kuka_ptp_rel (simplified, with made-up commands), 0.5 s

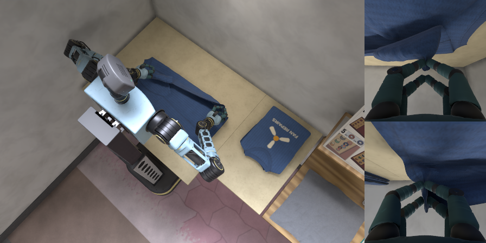R joints -3 61 -53 114 -40 -46 11, 432 -268 74, 85 0 -52, 0 100 0, 0, tips 18 -9 128, 19 5 127, -19 9 128, -19 -8 128. L joints 20 73 -80 136 -17 -63 5, 362 234 116, 71 0 -71, 0 100 0, 0, tips 19 9 129, 19 -6 128, -19 -5 128, -19 5 129. Torso joints 798. Base. Camera -104 -611 1700, 19 28 -94, 64 -76 -9

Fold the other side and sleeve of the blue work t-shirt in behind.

R: PTP_REL {A1 -3.69, A2 -1.89, A3 0.25, A4 -2.98, A5 -14.19, A6 -1.35, A7 9.75}
L: PTP_REL {A1 -5.84, A2 -3.47, A3 -2.94, A4 -6.81, A5 -15.21, A6 0.40, A7 8.74}
